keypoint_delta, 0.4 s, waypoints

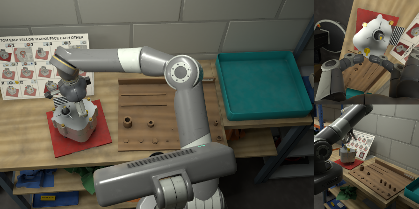R -256 1201 763, 0 100 1, -44 -1 90, 12, tips 0 -19 158, 30 123 158, 0 16 160, -30 124 157. Base. Camera 1441, 4 84 54, 100 -4 0

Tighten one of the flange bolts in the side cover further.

R532513492482500500519500497t500500500i500502498m500500500r500500500 B500500499
